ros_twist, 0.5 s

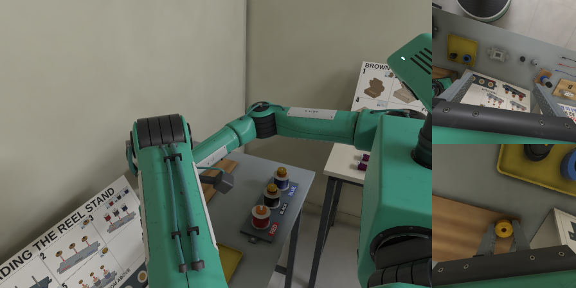R 656 10 823, 1 1 -100, -36 93 0, 29. L 464 287 1168, 0 0 -100, 0 100 0, 110. Base. Camera 228 643 1644, 33 -77 -55, -93 -37 -3

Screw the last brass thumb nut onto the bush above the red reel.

right_twist: {linear: {x: -0.011, y: -0.007, z: 0.066}, angular: {x: 0.00, y: 0.01, z: -0.01}}
right_gripper: {position: 0.016}
left_twist: {linear: {x: 0.000, y: 0.000, z: 0.000}, angular: {x: 0.00, y: 0.00, z: 0.00}}
left_gripper: {position: 0.110}
cmd_vel: {linear: {x: 0.000, y: 0.000}, angular: {z: 0.000}}
